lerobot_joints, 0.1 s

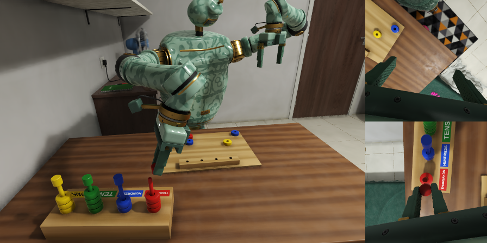R joints 110 40 -99 52 -145 124 73, 610 -460 179, -9 -35 -93, -97 26 0, 20. L joints 131 44 -85 119 -106 127 -147, 383 173 320, 1 1 -100, 0 100 1, 110. Torso joints 218. Camera 996 -588 477, -81 42 -42, 48 87 -5
{"right_j1.pos": 110.1, "right_j2.pos": 39.9, "right_j3.pos": -99.0, "right_j4.pos": 52.5, "right_j5.pos": -144.9, "right_j6.pos": 123.7, "right_j7.pos": 72.5, "right_grip.pos": 19, "left_j1.pos": 130.7, "left_j2.pos": 44.4, "left_j3.pos": -84.6, "left_j4.pos": 118.5, "left_j5.pos": -105.8, "left_j6.pos": 127.4, "left_j7.pos": -147.0, "left_grip.pos": 100, "t1.pos": 218.0}

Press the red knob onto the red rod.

{"right_j1.pos": 109.9, "right_j2.pos": 39.7, "right_j3.pos": -98.9, "right_j4.pos": 52.0, "right_j5.pos": -145.0, "right_j6.pos": 123.3, "right_j7.pos": 72.5, "right_grip.pos": 0, "left_j1.pos": 130.6, "left_j2.pos": 44.4, "left_j3.pos": -84.6, "left_j4.pos": 118.5, "left_j5.pos": -105.7, "left_j6.pos": 127.4, "left_j7.pos": -147.0, "left_grip.pos": 100, "t1.pos": 218.1}
